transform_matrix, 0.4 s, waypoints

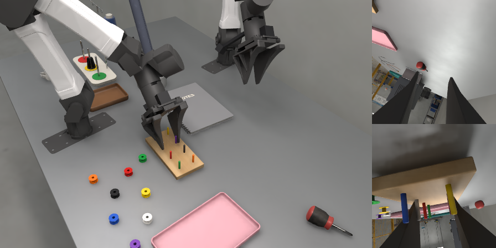R 286 -163 30, 73 -10 -67, 16 99 2, 44. L 336 83 139, 61 -37 -70, 26 93 -26, 40. Camera 790 -563 616, -57 52 -63, 67 74 0
right matrix: -0.662 0.157 0.733 0.286 0.119 0.987 -0.103 -0.163 -0.740 0.019 -0.672 0.030; gripper: 0.044
left matrix: -0.752 0.256 0.607 0.336 0.020 0.930 -0.367 0.083 -0.659 -0.264 -0.704 0.139; gripper: 0.040

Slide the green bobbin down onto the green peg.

right matrix: -0.657 -0.090 0.749 0.311 -0.027 0.995 0.096 -0.156 -0.754 0.042 -0.656 0.076; gripper: 0.035
left matrix: -0.752 0.256 0.607 0.337 0.020 0.930 -0.367 0.081 -0.658 -0.264 -0.705 0.139
